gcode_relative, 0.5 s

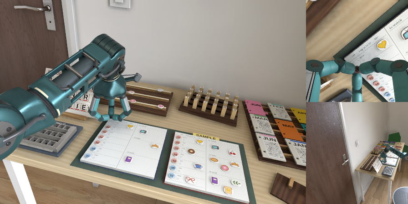R 434 -92 27, 0 0 -100, -95 -30 0, 10, tips 0 -13 136, 12 7 136, -12 7 136. Base. Camera -62 -282 410, 85 11 -51, 18 -98 8

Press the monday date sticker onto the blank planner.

G91 G1 X0.2 Y0.0 Z-11.6 A0.0 B0.0 C-3.5 S0.0
